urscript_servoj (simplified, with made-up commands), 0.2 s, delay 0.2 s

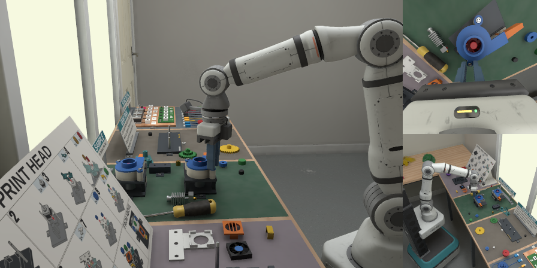R joints 39 8 103 -1 68 -168, 409 -289 890, 0 -1 -100, -78 -63 1, 16. Torso joints 252. Camera 813 446 1244, -43 -85 -31, -90 44 1
servoj([0.6881, 0.1403, 1.8042, -0.0100, 1.1900, -2.9311])
rq_move(219)
set_torso([0.252])

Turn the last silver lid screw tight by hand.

servoj([0.6884, 0.1439, 1.8043, -0.0100, 1.1866, -2.9281])
rq_move(255)
